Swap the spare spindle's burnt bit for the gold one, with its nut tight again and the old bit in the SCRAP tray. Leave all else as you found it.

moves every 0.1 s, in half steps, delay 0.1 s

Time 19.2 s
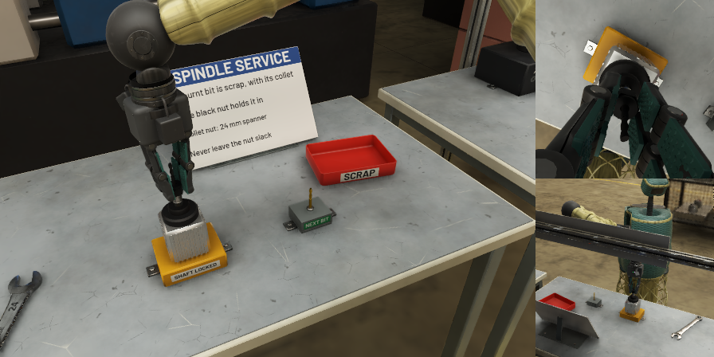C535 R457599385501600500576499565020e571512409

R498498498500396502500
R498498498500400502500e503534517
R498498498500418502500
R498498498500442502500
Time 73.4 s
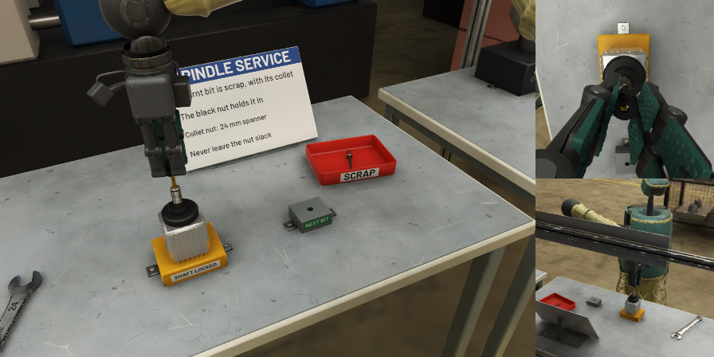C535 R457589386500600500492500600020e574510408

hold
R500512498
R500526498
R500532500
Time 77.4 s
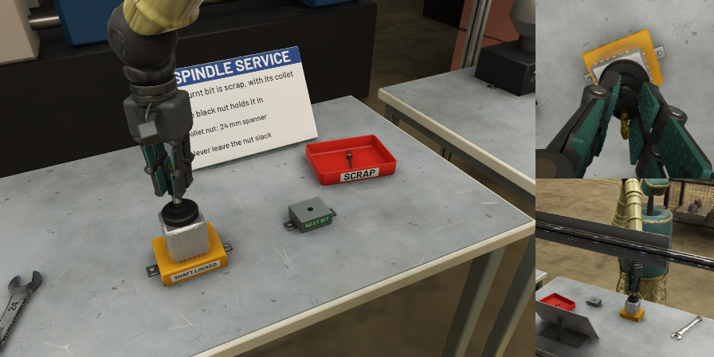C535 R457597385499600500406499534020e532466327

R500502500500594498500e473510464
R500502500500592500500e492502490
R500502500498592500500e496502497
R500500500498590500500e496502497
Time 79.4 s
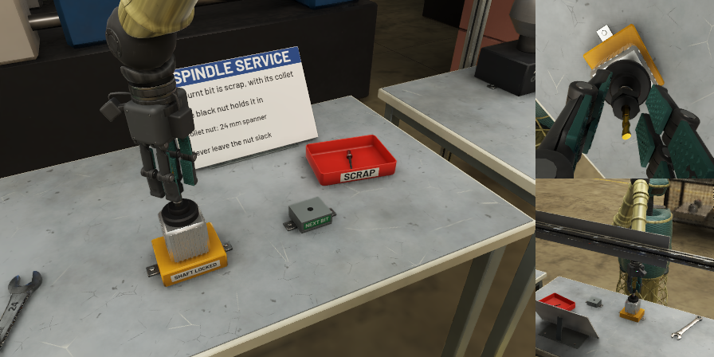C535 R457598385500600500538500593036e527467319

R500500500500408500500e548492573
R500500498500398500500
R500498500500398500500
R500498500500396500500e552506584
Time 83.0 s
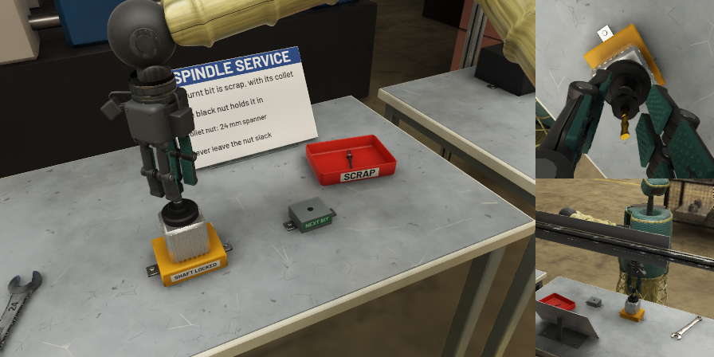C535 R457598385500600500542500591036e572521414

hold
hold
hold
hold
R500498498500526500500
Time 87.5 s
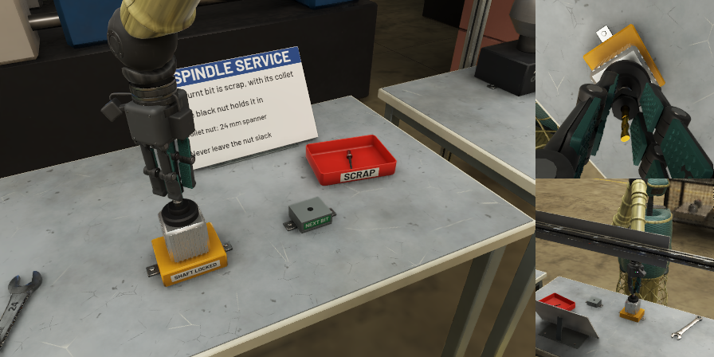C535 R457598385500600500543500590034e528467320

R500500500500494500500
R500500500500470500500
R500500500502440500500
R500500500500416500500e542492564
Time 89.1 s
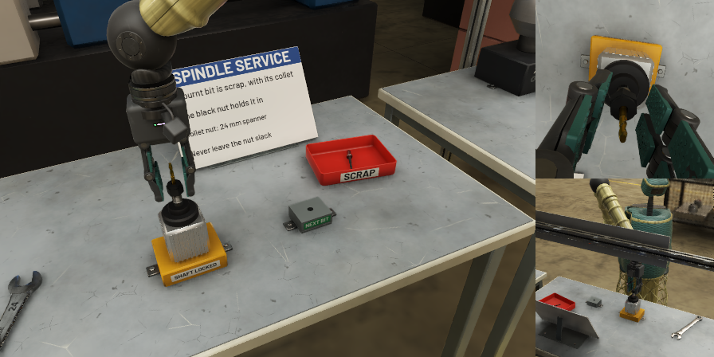C535 R457598385500600500406500466036e557476371

R500500498500396500500e531546568
R498500498500398500500
R498500500500396500500e524550560
R500500500500396502500
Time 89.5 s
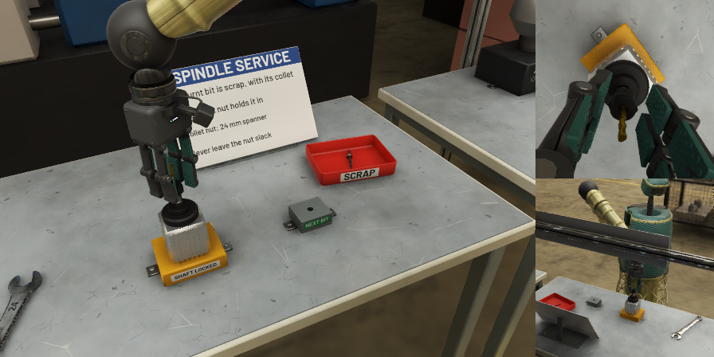C535 R457598385500600500457500410036e564485386

R500500500500396502500e522550552
R500500498502396500500
R500500498502398500500e514548542
R498500498500398500500
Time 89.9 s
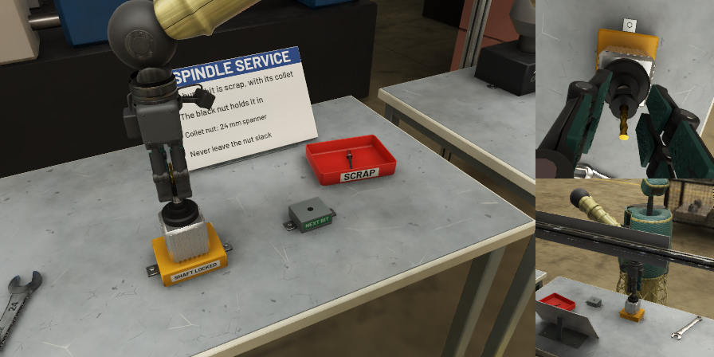C535 R457598385500600500534500406036e568496396

R500502500500396500500
R500500500500396500500e509544535
R500500498500396500500
R500500500500396500500e508542528
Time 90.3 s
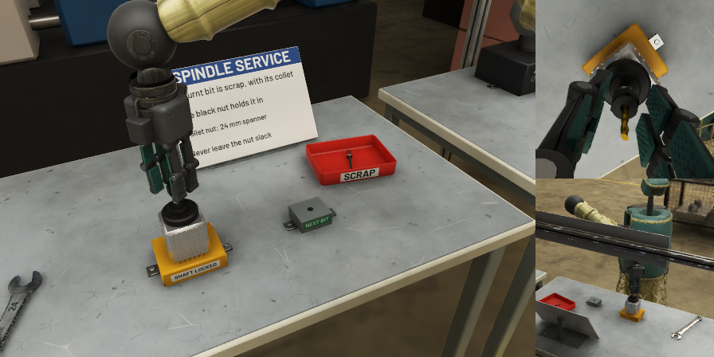C535 R457598385500600500590500457036e570506404

R500500500500398500500
R500500500500398502500e505538524
R498500498500396502500
R500502500502396500500e502538521
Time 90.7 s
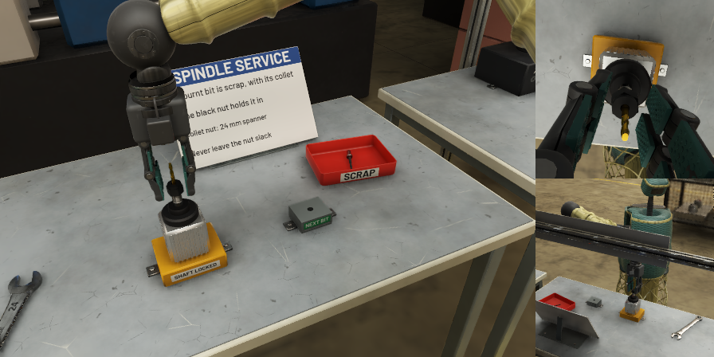C535 R457598385500600500594500533036e572514410

R500500500502402500500
R500500500500424500500
R500500498500452500500
R498500498500478500500
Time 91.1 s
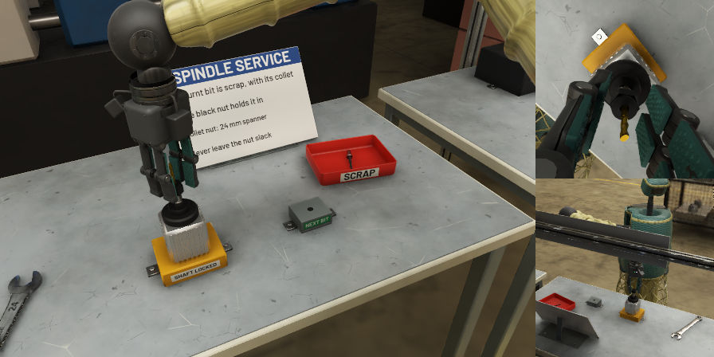C535 R457599385500600500551500586036e572521414

R498500500500494500500
R500500500
R500500500500500500464
hold
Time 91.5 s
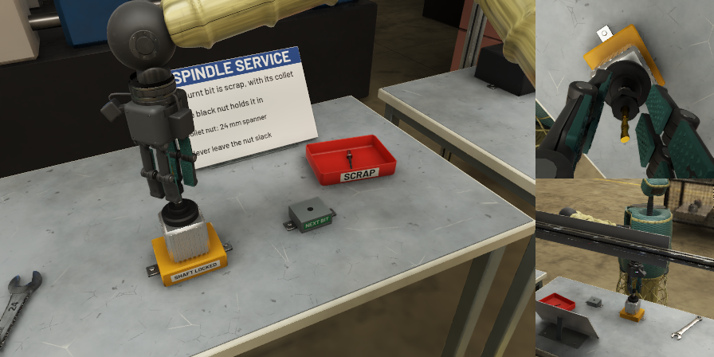C535 R457599385500600500543500590036e572521414

hold
hold
hold
hold
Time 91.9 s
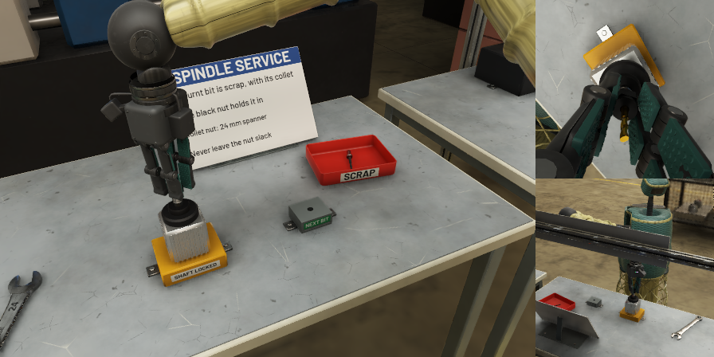C535 R457599385500600500542500591020e572521414

R500498498500526500500e500498500
R500498498500554500500
R500498498500578500500
R500498498500596500500e497470483
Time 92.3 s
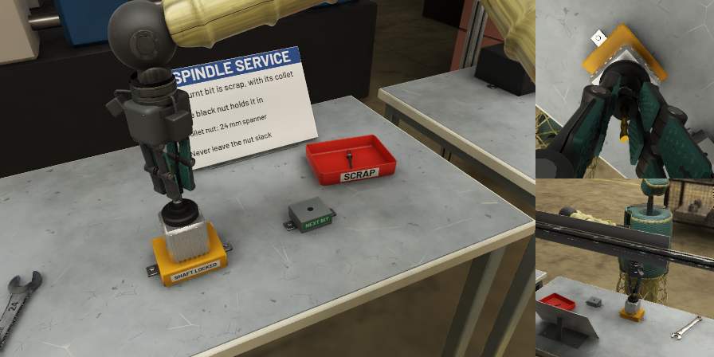C535 R457599385500600500565500576020e572520413

R498498498498602500500
R500498498498604500500e496466479
R500498498500604500500
R498498498498604500500e495464476
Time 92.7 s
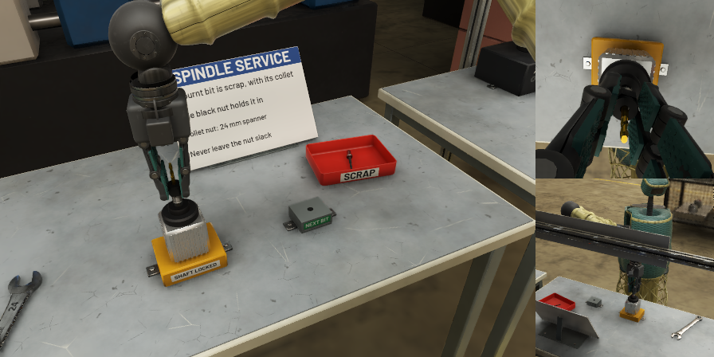C535 R457599385500600500600500509020e572513409

R498498498498602500500
R498498498498604500500e491462474
R498498498498604498500
R498498498498604498500e490460467
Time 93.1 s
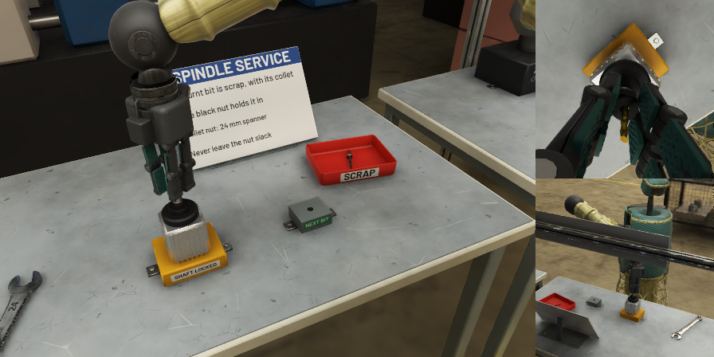C535 R457599385499600500577501436020e570504404

R498498498498602500500
R498498498498602500500e486456460
R498498498498604498500
R498498498498604500500e483456456
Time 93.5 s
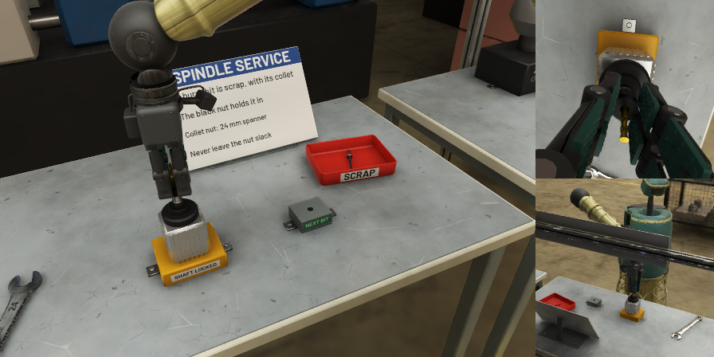C535 R457599385499600501511501401020e568494395

R499498496498604500500
R498498498498604500500e478456446
R499498496498604500500
R498498498498604500500e473456441
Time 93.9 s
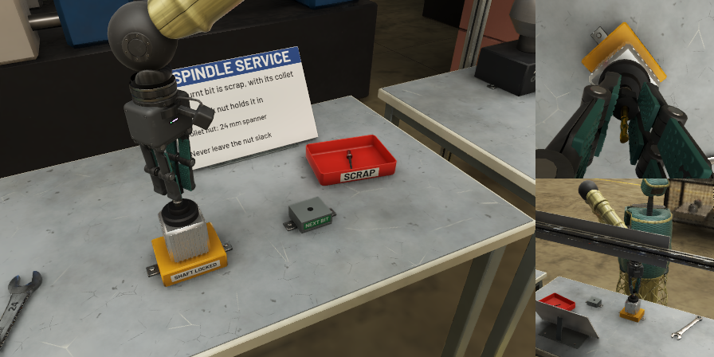C535 R457599385500600501437500422020e563484384

R498498498498604500500
R498498498498602500500
R499500496498602500500e468466430
R499500496500602500500
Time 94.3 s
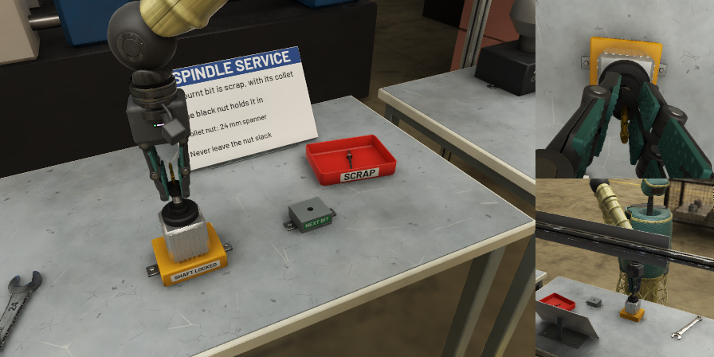C535 R457599385500600500401500489020e556475369

R500500498500604500500e461472424
R500500498498604500500
R500500498498604500500
R500500498500602500500e453484421
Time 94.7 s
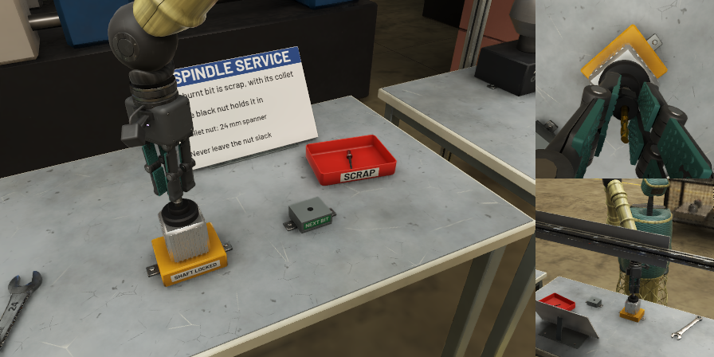C535 R457599385499600500422500562020e548469353

R500500498500602498500
R500500498498602498500e449494422
R500500498500604498500
R500500498498600498500e450504424
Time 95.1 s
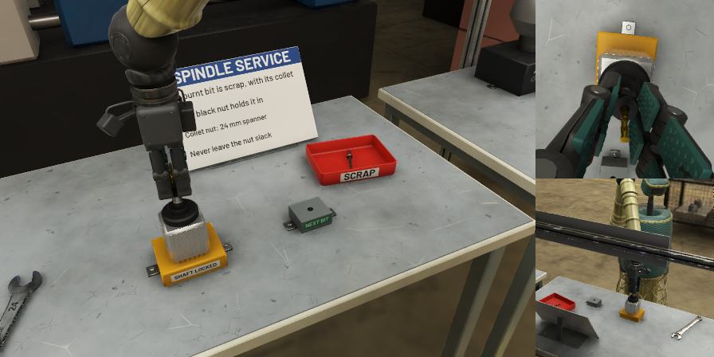C535 R457599385499600500488500599020e538466336

R500500498498580498500
R500500498500558498500
R500498498500532500500
hold
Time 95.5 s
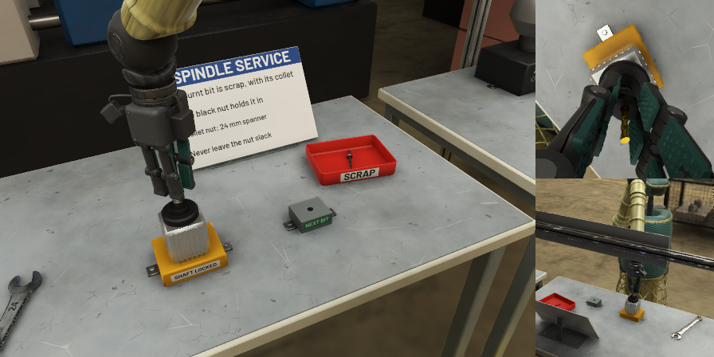C535 R457598385500600500541500591020e529467322

hold
R500498498500498500516
hold
hold
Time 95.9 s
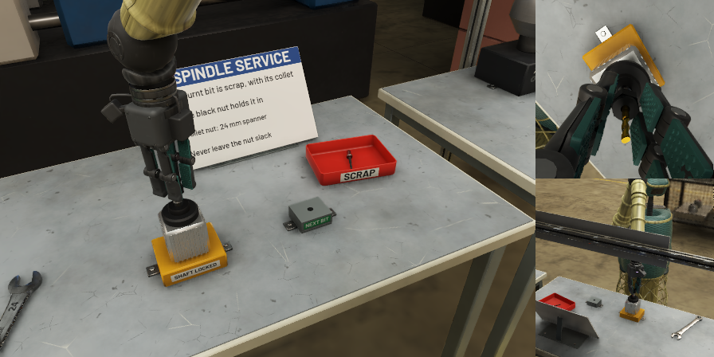C535 R457598385500600500543500590033e528467320

hold
R500502500498494500500
R500500500500470500500e518496530
R500500500500440500500
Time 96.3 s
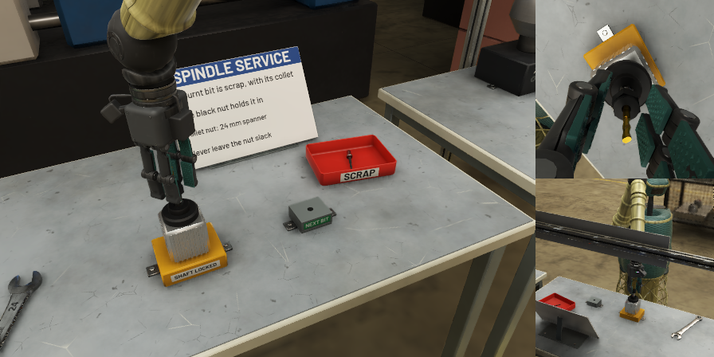C535 R457598385500600500538500592036e528467321

R502500500500416500500
R500500500500404500500e548496575
R498500500500398500500
R500500500500396500500e552506584
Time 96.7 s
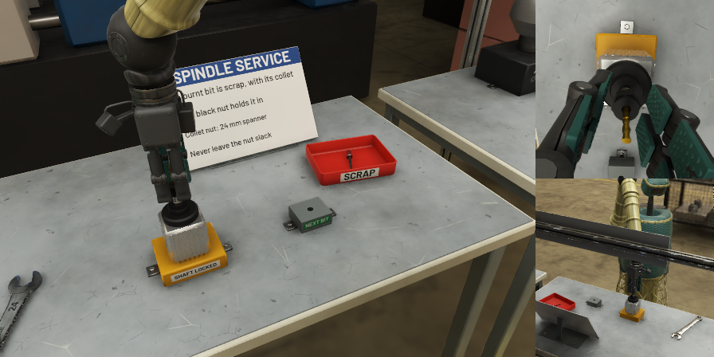C535 R457598385500600500475500597036e537466334

R500500500500396500500
R500498500500398500500e548516582
R498498498500396500500
R500500498500396502500
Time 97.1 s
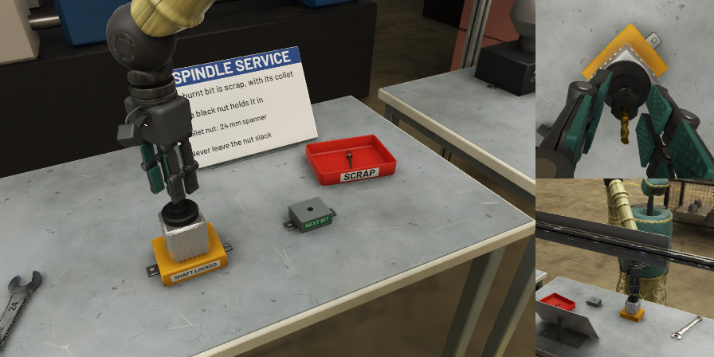C535 R457598385500600500414500551036e547468352

R500500500500398502500e545532581
R500500500500398500500
R500500500500396500500e537540577
R500500498500396500500
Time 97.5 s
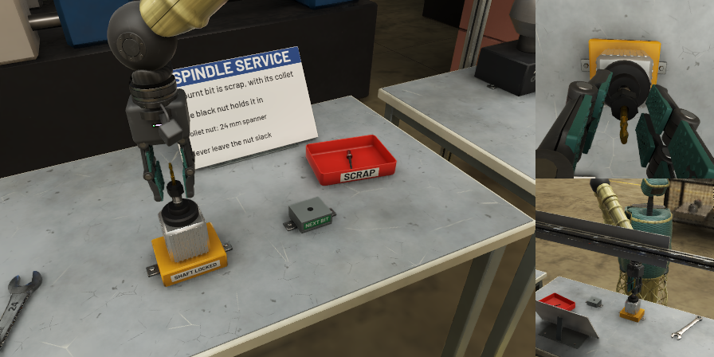C535 R457598385500600500403500475036e556474369

R500500498500398500500e531544568
R500500498500398500500
R498500500500398500500e526550563
R498500500500396502500
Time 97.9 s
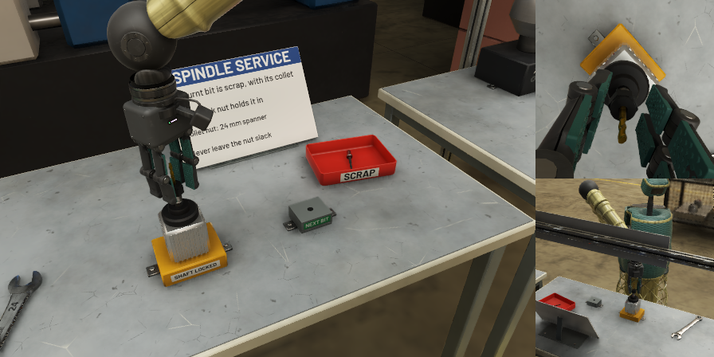C535 R457599385500600500449500414036e563484383

R500502500500396502500
R500500500502398500500e518548549
R500500498502396500500
R500500500500396500500
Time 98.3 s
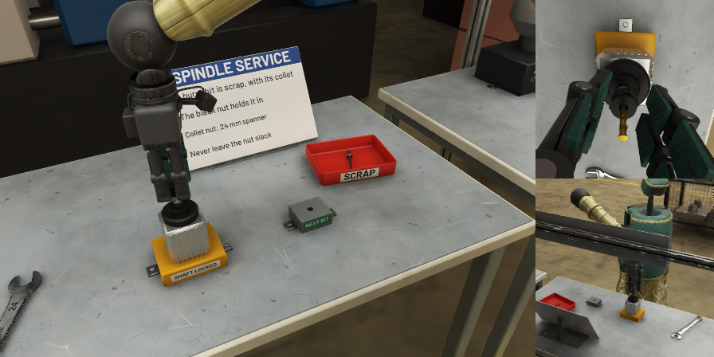C535 R457599385500600501524501403036e568495395

R500500500500396500500e511546537
R500500498500396500500
R500502500500398500500e510544533
R500500500500398500500
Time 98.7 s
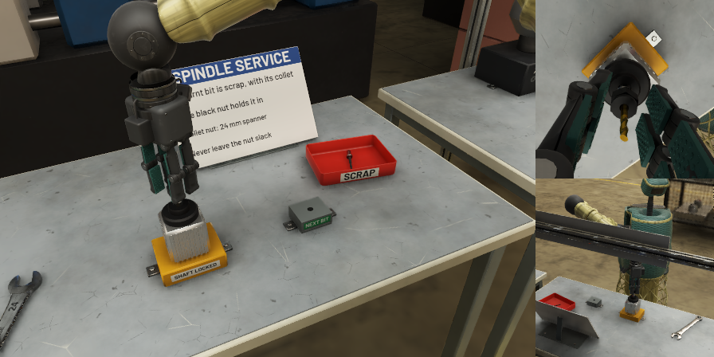C535 R457599385500600500586500448036e570504403

R500500500500396502500e506542528
R498500498502396502500
R500502500502396500500e503540523
R500500498500396500500
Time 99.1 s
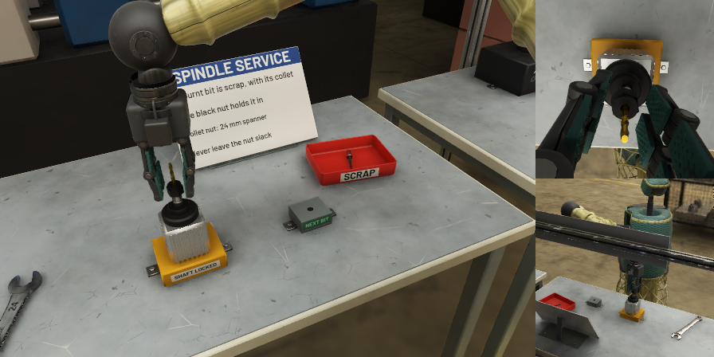C535 R457599385500600500597500523036e572513409

R500500500500396500500e504538521
R500500500502402500500
R500500498500426500500
R498500498500452500500
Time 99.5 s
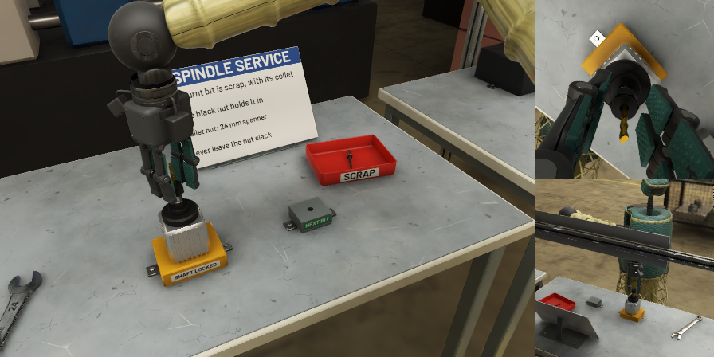C535 R457599385500600500556500583036e572520413

R498500500500476500500
R500500500
hold
R500500500500500500464
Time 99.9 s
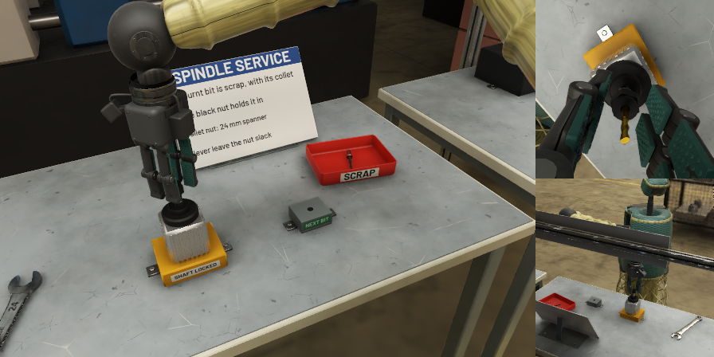C535 R457599385500600500542500591036e572522414

Re501508504
hold
hold
hold
